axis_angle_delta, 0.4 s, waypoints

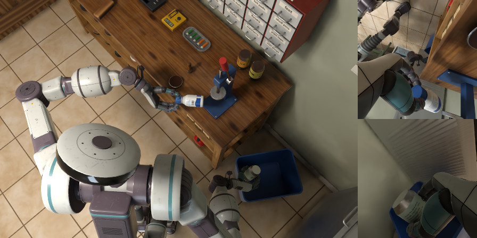R 269 -594 455, 71 -48 -52, -62 -77 -14, 57, tips 22 17 153, 30 93 154, 6 95 154. L 528 -167 918, -6 -100 2, 62 -2 79, 28, tips 21 -33 153, 30 -82 154, 6 -80 154. Camera -45 -301 2307, 32 8 -94, 6 -100 -6

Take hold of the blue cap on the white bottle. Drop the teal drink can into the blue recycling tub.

right position: 0.9 -7.0 -7.5; rotation: 0.47 0.76 -0.45 6.4; gripper: 4.2; thumb: 0.1 2.2 -0.3; index: 0.0 -1.5 -0.3; middle: 0.0 -0.8 -0.2
left position: -4.5 -5.3 0.5; rotation: 0.39 -0.72 -0.57 29.5; gripper: 1.3; thumb: 0.1 -2.1 -0.6; index: -0.1 1.3 -0.3; middle: 0.1 0.7 -0.3
